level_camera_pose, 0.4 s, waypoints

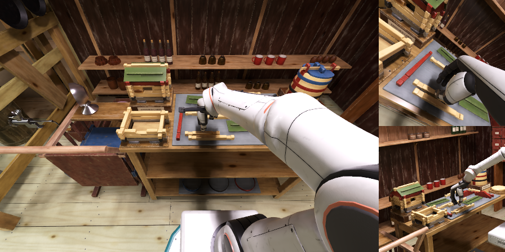R 65 557 512, 0 100 0, -1 0 100, 20, tips 21 46 177, 33 87 178, 9 87 178, -14 57 94, -30 55 85. Base. Camera 634, 0 74 67, 100 0 0
R516639378500600500499500600020t500500500i500500500m500500500r500500500l500500500 B500500500

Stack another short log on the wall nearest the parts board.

R516646379501600499499501600020
